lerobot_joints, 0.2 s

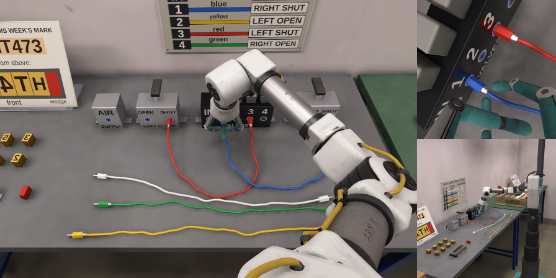R joints 44 48 -45 88 -133 76 37, 642 -306 903, 38 -6 -92, -91 16 -39, 43, tips 0 53 154, 13 7 200, -13 7 199. Torso joints 468. Base. Camera 41 -193 1594, 62 -7 -78, -13 -99 -2
{"j1.pos": 43.6, "j2.pos": 48.3, "j3.pos": -44.9, "j4.pos": 88.0, "j5.pos": -133.0, "j6.pos": 76.5, "j7.pos": 37.1, "grip.pos": 25, "thumb_x.pos": 0.0, "thumb_y.pos": 53.2, "thumb_z.pos": 154.1, "index_x.pos": 13.2, "index_y.pos": 7.5, "index_z.pos": 199.9, "middle_x.pos": -13.4, "middle_y.pos": 7.4, "middle_z.pos": 199.4, "t1.pos": 467.7, "forward.pos": 0.0, "left.pos": 0.0, "turn_left.pos": 0.0}

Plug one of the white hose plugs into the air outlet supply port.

{"j1.pos": 44.1, "j2.pos": 48.8, "j3.pos": -44.7, "j4.pos": 88.6, "j5.pos": -132.0, "j6.pos": 77.1, "j7.pos": 36.1, "grip.pos": 25, "thumb_x.pos": 0.0, "thumb_y.pos": 53.3, "thumb_z.pos": 154.5, "index_x.pos": 13.1, "index_y.pos": 7.5, "index_z.pos": 200.0, "middle_x.pos": -13.0, "middle_y.pos": 7.4, "middle_z.pos": 199.4, "t1.pos": 467.7, "forward.pos": 0.0, "left.pos": 0.1, "turn_left.pos": 0.0}
